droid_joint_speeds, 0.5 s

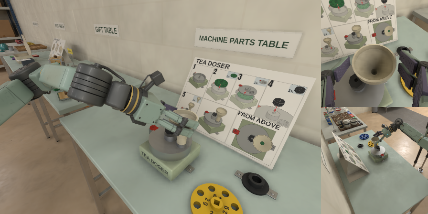R joints -42 101 72 126 124 73 -69, 755 -220 179, 78 -33 -53, -38 -92 0, 94. Torso joints 601. Camera 454 -448 425, 61 63 -49, 71 -70 -1

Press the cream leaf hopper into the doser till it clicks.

[-0.17, 0.14, -0.43, 0.14, -0.48, 0.22, 0.05, 0.00, 0.000]
